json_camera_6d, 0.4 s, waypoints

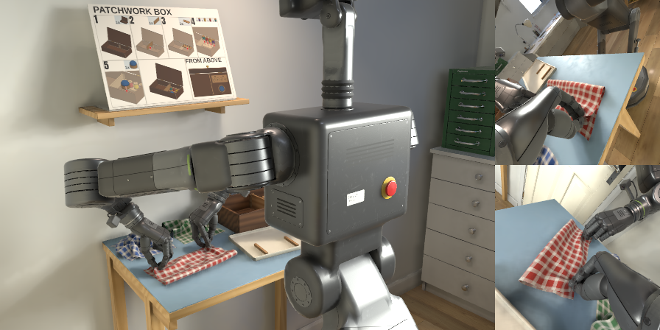R -127 243 1357, 2 97 26, -74 19 -65, 0, tips 13 43 124, 23 43 123, 4 50 126, -10 43 56, -22 42 51. L -252 280 1231, 1 97 26, -100 3 -4, 0, tips 16 -43 122, 23 -56 125, 6 -52 123, -10 -43 56, -22 -42 51. Base. Camera 604, -2 -97 -26
{"right": {"position": [-0.127, 0.243, 1.357], "rotation": [0.671, 0.177, -0.720, -0.741, 0.185, -0.645], "gripper": 0.000, "thumb": [0.013, 0.043, 0.124], "index": [0.023, 0.043, 0.123], "middle": [0.004, 0.050, 0.126], "ring": [-0.010, 0.043, 0.056], "little": [-0.022, 0.042, 0.051]}, "left": {"position": [-0.252, 0.280, 1.231], "rotation": [0.048, 0.256, -0.965, -0.999, 0.025, -0.043], "gripper": 0.000, "thumb": [0.016, -0.043, 0.122], "index": [0.023, -0.056, 0.125], "middle": [0.006, -0.052, 0.123], "ring": [-0.010, -0.043, 0.056], "little": [-0.022, -0.042, 0.051]}, "base": [0.000, 0.000, 0.000]}

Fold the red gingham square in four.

{"right": {"position": [-0.123, 0.244, 1.359], "rotation": [0.671, 0.177, -0.720, -0.741, 0.185, -0.645], "gripper": 0.004, "thumb": [0.015, 0.034, 0.124], "index": [0.024, 0.059, 0.126], "middle": [0.006, 0.060, 0.125], "ring": [-0.010, 0.040, 0.063], "little": [-0.021, 0.040, 0.058]}, "left": {"position": [-0.255, 0.281, 1.231], "rotation": [0.048, 0.256, -0.965, -0.999, 0.025, -0.043], "gripper": 0.009, "thumb": [0.015, -0.033, 0.124], "index": [0.024, -0.060, 0.126], "middle": [0.006, -0.061, 0.125], "ring": [-0.010, -0.041, 0.063], "little": [-0.021, -0.039, 0.057]}, "base": [0.000, 0.000, 0.000]}
